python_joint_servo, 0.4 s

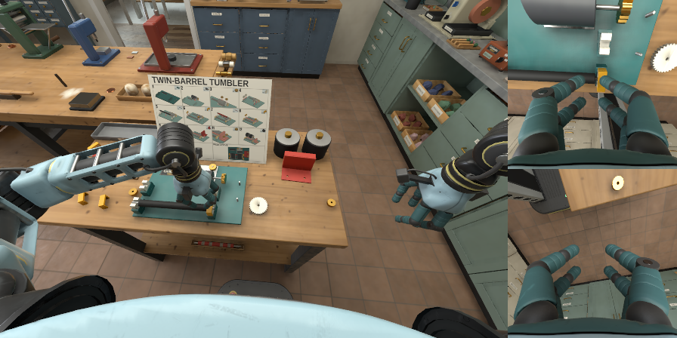R joints 91 96 -87 135 -88 92 -128, 326 -342 175, 0 0 -100, 98 -21 0, 35, tips 19 -26 131, 19 26 131, -19 26 131, -19 -26 131. L joints 58 56 -68 132 -107 99 -17, 349 172 107, 0 2 -100, 3 -100 -2, 19, tips 18 17 131, 19 -18 131, -19 -17 131, -19 17 131. Torso joints 773. Base. Camera 126 4 583, 58 5 -81, 8 -100 0
right.servo_j([1.583, 1.673, -1.524, 2.358, -1.530, 1.611, -2.241])
right.gripper.move(0.035)
right.move_thumb(0.019, -0.026, 0.131)
right.move_index(0.019, 0.026, 0.131)
right.move_middle(-0.019, 0.026, 0.131)
right.move_ring(-0.019, -0.026, 0.131)
left.servo_j([1.007, 0.970, -1.185, 2.300, -1.870, 1.723, -0.291])
left.gripper.move(0.019)
left.move_thumb(0.018, 0.017, 0.131)
left.move_index(0.019, -0.018, 0.131)
left.move_middle(-0.019, -0.017, 0.131)
left.move_ring(-0.019, 0.017, 0.131)
torso.move(0.773)
base.move(0.000, 0.000, 0.000)

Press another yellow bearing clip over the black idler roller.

right.move_thumb(0.019, -0.025, 0.131)
left.servo_j([0.957, 1.347, -1.086, 2.308, -1.753, 1.587, -0.484])
left.gripper.move(0.020)
left.move_thumb(0.018, 0.018, 0.131)
left.move_ring(-0.019, 0.017, 0.130)
